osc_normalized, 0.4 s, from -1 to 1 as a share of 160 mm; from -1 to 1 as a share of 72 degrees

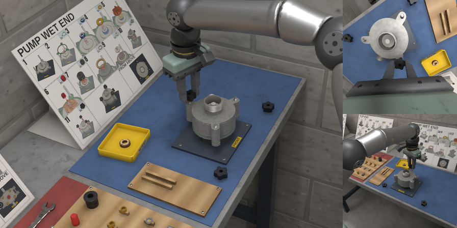R 571 -245 983, 0 0 -100, 39 92 0, 28. Camera 71 607 1714, 43 -65 -62, -87 -49 -8

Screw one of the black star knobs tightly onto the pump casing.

[0.001, 0.002, -0.026, -0.001, 0.001, 0.006, 1.00]
